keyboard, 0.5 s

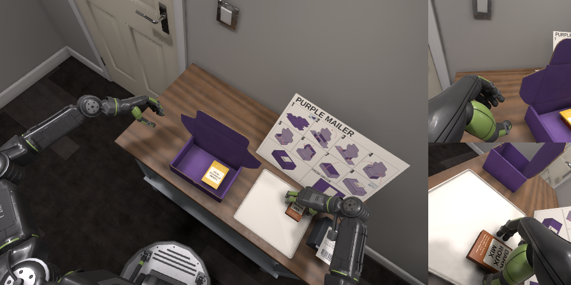R 387 935 174, 0 100 -1, -82 1 57, 72, tips 15 3 125, 24 90 125, 6 90 125, -10 40 66, -22 39 60. L -154 801 460, 65 71 -27, -52 15 -84, 34, tips 15 -22 124, 21 -72 125, 4 -71 125, -12 -72 121, -27 -74 110. Base. Camera 1810, 6 91 42, 100 -7 0

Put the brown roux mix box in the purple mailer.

R> f3 x17 thumb 0 11 1 index 0 -12 0 middle 0 -12 0
